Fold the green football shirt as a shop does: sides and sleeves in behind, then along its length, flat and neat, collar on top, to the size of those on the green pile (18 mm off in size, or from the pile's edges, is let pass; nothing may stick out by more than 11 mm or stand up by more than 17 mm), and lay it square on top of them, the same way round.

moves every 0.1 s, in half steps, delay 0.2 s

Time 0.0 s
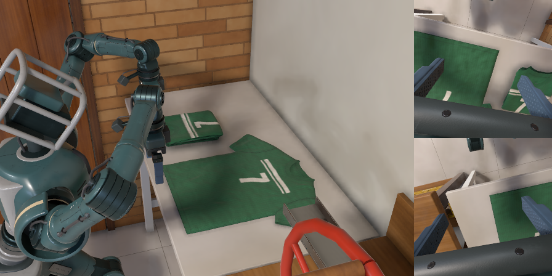C534 R463700503500600500469500595110e452659431 L453702579501600500469501595110e392661621

hold
R500496500 L500494500
R500482500e500482500 L500482500e500482500
R500464500e500464500 L500466500e500464500
R500450500e500452500 L500452500e500452500
R500446500e499452503 L500444500e499452498
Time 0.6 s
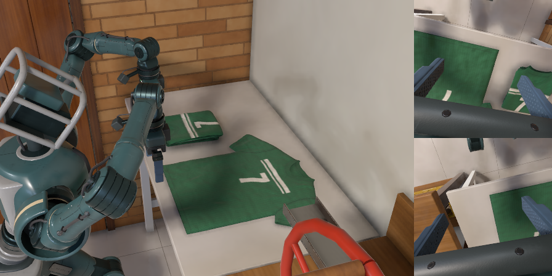C534 R463697503500600500469500595110e452658431 L453699579501600499469501595110e392660621

R500450500e499454503 L500448500e499454498
R500454500e500456500 L500454500e500456500
R500458500e500458500 L500460500e501458502
R500462500e502458499 L500462500e501458502
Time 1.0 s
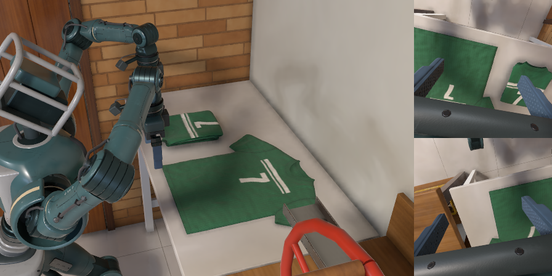C534 R463686503500600500469500595110e451648431 L453688579501600500469501595110e392650620

R500474500e501464497 L500474500e499464503
hold
hold
hold
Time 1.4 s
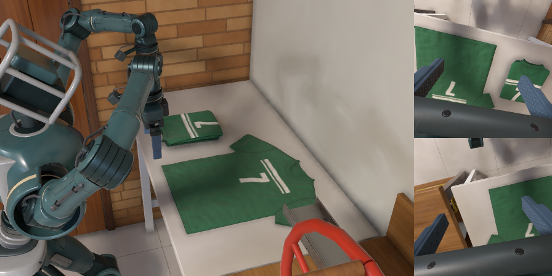C534 R463680503500600500469500595110e452640431 L453682579501600500469501595110e392642621

hold
hold
B502501500
R500500500 B511504500
B524508500
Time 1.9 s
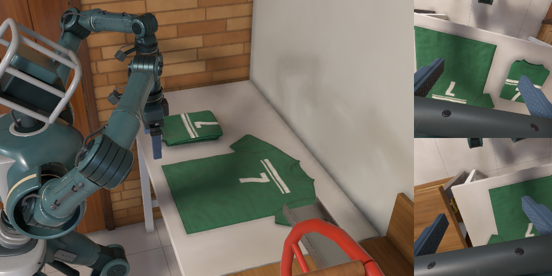C534 R463680503500600500469500595110e452639431 L453682579501600500469501595110e392641621

B539513500
B550516499
B557519499
B558520499
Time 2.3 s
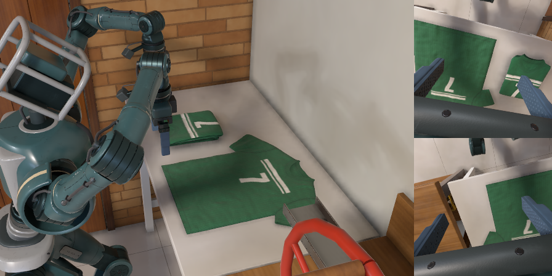C534 R473680510500600500469500595110e464639440 L463682586501600500469501595110e404641630

B556519500
B549516500
B539513500
B525509500
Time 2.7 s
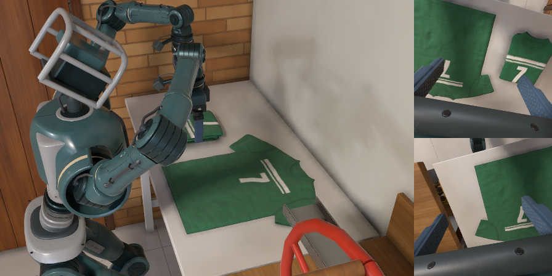C534 R491680524500600500470500595110e479639451 L481682600501600499470501595110e419641641

hold
hold
hold
hold
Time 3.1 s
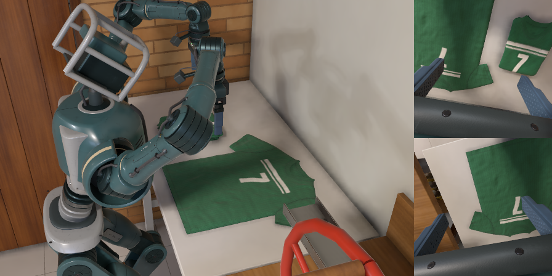C534 R501680531499600499470500595110e489639459 L492682607500600499470501595110e430641648

hold
hold
hold
R505502502 L498504496
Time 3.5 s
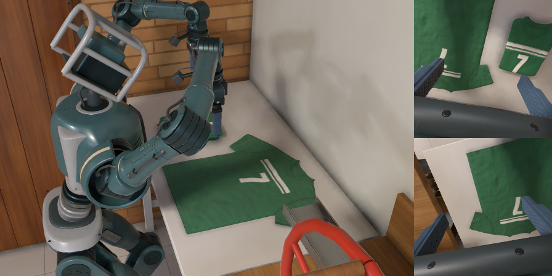C534 R500680530500600500470500595110e489639458 L491682606501600500470501595110e429641648

R513506505501500497497 L496512495500500500496
R521512508 L494520492
R528514510501500497496 L490524487500500500492
R538518512500500496500 L488532481
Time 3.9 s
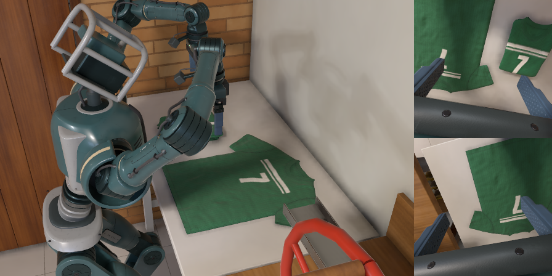C534 R502681531501600500470500595107e489640458 L490683606501600500470501595106e429642648

R544522516501500493496 L486538478500500500494
R552528519503500492500e515508515 L484546474
R557532521503500492494e516508517 L483550470500500500494
R562538523503500492500e521512519 L480554465
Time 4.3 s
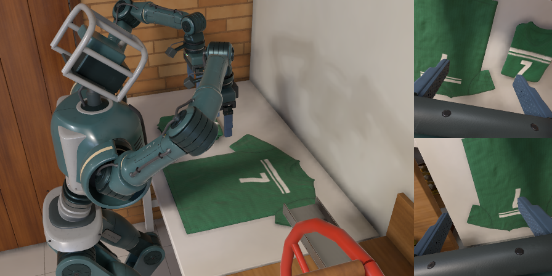C534 R510685534504600501470500595099e492641461 L488690602501600500470500595095e429643649

R567542523502500490495e525516522 L481556462501500502493
R568542525504500489500e525516522 L483558460
R568544525504500489495e523518523 L484558459500500500495
R565544524504500489500e524518525 L486554458
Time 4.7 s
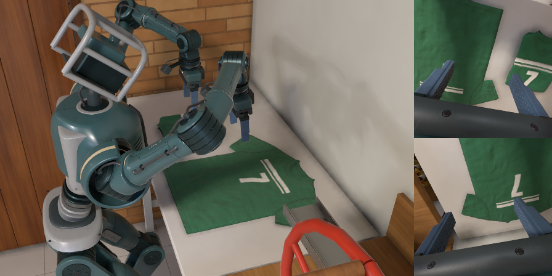C534 R523693539510599503470501595088e497644465 L484702594500600500470500595082e431643649

R563546525502500490494 L489552455498500501496
R563546525504500489500 L492550451e535490470
R563550525504500489495 L493550449500500500496
R561550526504500489500 L494546446
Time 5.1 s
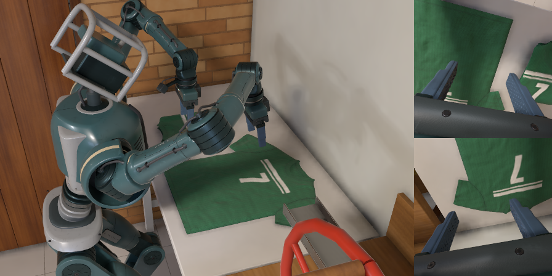C534 R537702544516599505470500595077e502648470 L481713585500600500469500595073e437642645

R559550525502500490496 L493546444500500500496
R559550525502500490500 L495544443
R559550525504500489496 L498544440498502501496
R559552527504500489500e517526534 L500544439e544498440
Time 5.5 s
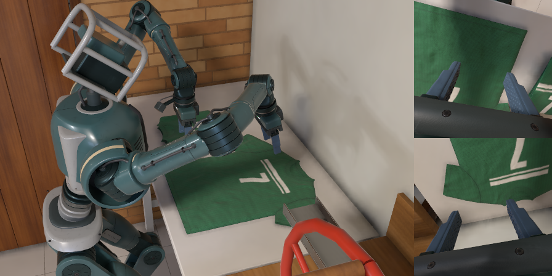C534 R550713549523597507470500595068e507653476 L480723574500600501469499595065e446641636

R559554527503500492496 L500544439499500498496e541498434
R558556529503500492500 L501544441e541504434
R558558529503500492497 L500544439500500500496e541510434
R556558528503500492500 L501546443
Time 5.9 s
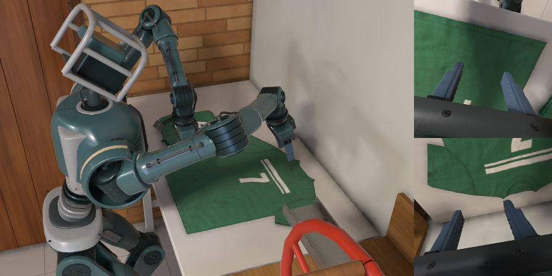C534 R562724555529595509470500595060e511659483 L480733561500600500470500595057e455640624

R553560527503500492496 L503546442500500500497
R548562525502500490500 L504548444
R545564524502500490497 L503550446
R538562518503500492500 L503548453
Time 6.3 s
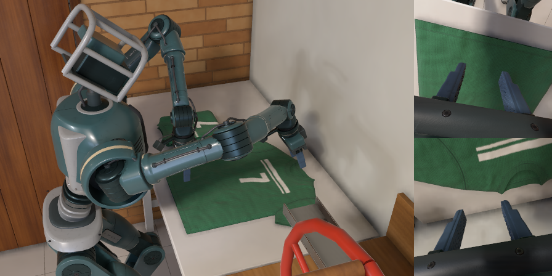C534 R575738561535593511470500595053e515671494 L480744547500600501470499595050e466645606

R534560514501500493500 L505546456
R526554509 L504542463
R518550507 L504538468
R513542505 L502530475e521532482
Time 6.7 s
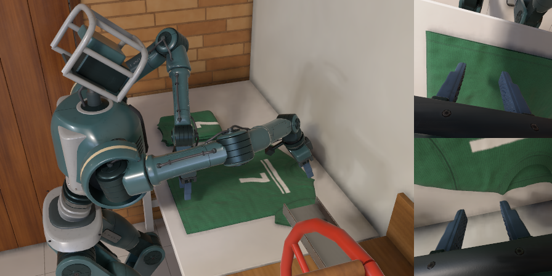C534 R581749564539592512470500595050e517678499 L481752539500600501470499595050e470649597

R511536504 L504524479e524538496
R507526501 L503518486e520534502
R503518501 L502514490499500498500e512522503
R502508499
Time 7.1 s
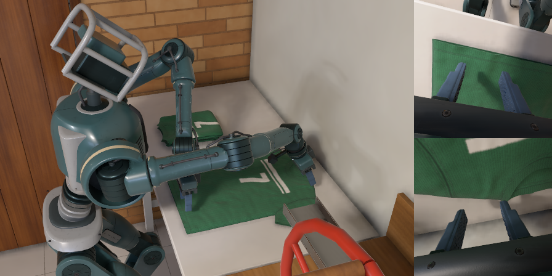C534 R584758565539591512470500595050e517685503 L482758534499600501470499595050e475656593

L499502498
R500500500
hold
hold
R500504500 L500504500e504508505
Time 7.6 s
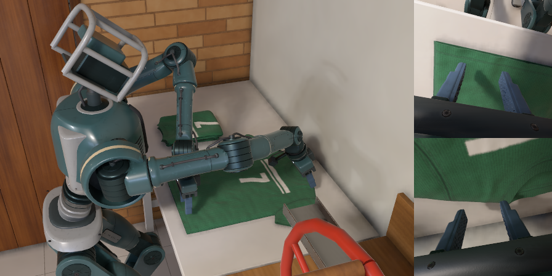C534 R584760565539591512470500595050e517687504 L482760533500600500470500595050e477659592

R500508500 L500508500e508516508
R500516500 L500516500e511522506
R500518500 L497520499e511522506
R500520500 L497522499e512526503
R500520500 L500522500e511526504
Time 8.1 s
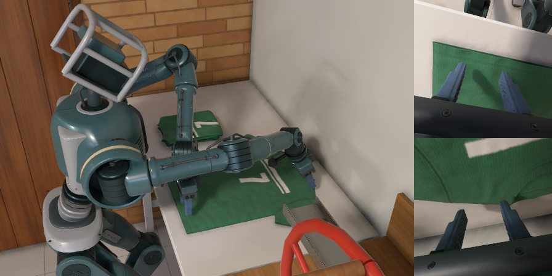C534 R584761565539591512470500595050e517688504 L482761533500600500470500595050e478662593

R500522500 L500524500e511528504
R500520500 L500522500e510528502
R500516500 L500518500e509524505
R500510500 L498512501e507520506
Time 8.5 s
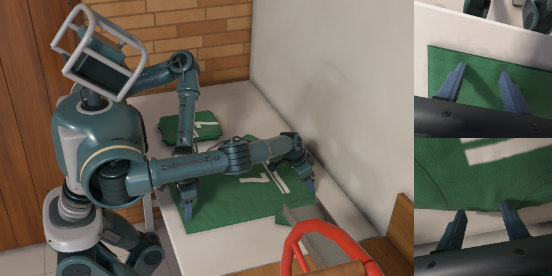C534 R584766565539591512470501595050e517691505 L481767533500600500470500595050e481669594

R500506500 L498506501
hold
hold
hold
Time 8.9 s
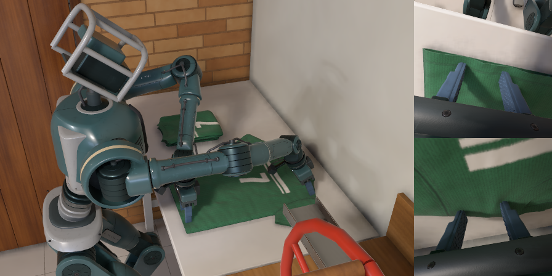C534 R584768565539591512470501595050e517692505 L481769533500600500469500595050e482672595

R500504500
R500504500500500500493 L500504500500500500493
R500504500
R500504500
hold
R500504500500500500497 L498504501501500502497
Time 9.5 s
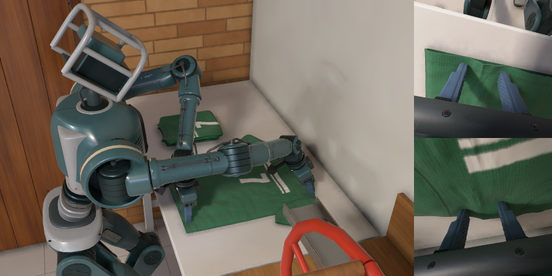C534 R584768565539591512470500595043e517692505 L481769533501600500469500595044e482672595

hold
hold
hold
R500504500500500500495 L498504501500500500494
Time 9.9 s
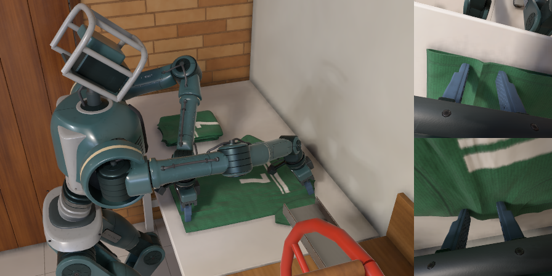C534 R584768565539591512470500595040e517692505 L481769533500600500469500595041e482672595

hold
hold
hold
R500504500501500502496 L501504502501500502497
hold
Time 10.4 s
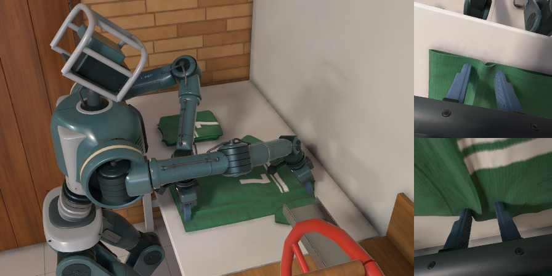C534 R584768565539591512470500595035e517692505 L481769533501600500469500595035e482672595

hold
hold
R502504499500500500496 L501504502500500500494
hold
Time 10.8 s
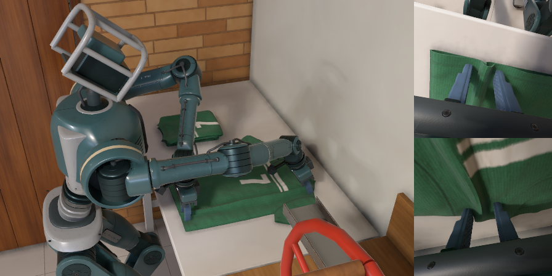C534 R584768565539591512470500595031e517692505 L481769533500600500469500595033e482672595

hold
hold
R499504498500500500495 L498504501502500499497
hold
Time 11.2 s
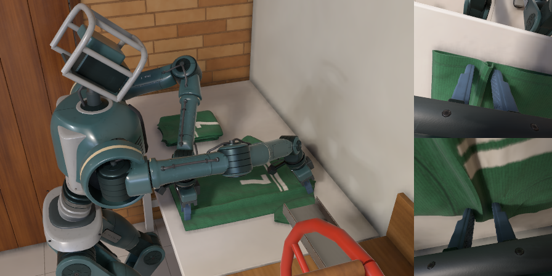C534 R584768565539591512470500595028e517692505 L481769533500600500469500595027e482672595

R500504500
hold
R500504500498500501496 L500504500501502502494
hold
